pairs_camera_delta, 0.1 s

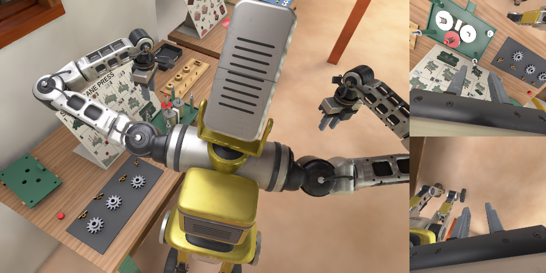R 422 -37 901, -5 61 79, 97 -16 18, 30. L -202 -161 959, -5 61 79, -22 77 -60, 42. Base. Camera 975, 5 -61 -79

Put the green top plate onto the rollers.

R: position x=+0 y=+0 z=+0 rotation rx=+0.1 ry=+0.0 rz=+0.0 | L: position x=+1 y=+0 z=-1 rotation rx=+0.0 ry=-0.1 rz=+0.0 | base forward=+0 left=+1 turn_left=+2.3
